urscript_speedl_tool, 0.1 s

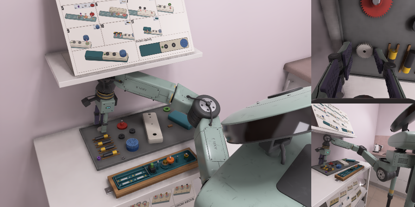R -206 715 924, -18 98 6, 44 14 -89, 41. Base. Camera 1611, 1 55 83, 100 -1 0

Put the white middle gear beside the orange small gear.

speedl(in_tool([-0.007, 0.006, 0.022, -0.30, 0.27, -0.02]), a=5)
rq_move(168)
set_base([0.000, 0.000, 0.00])
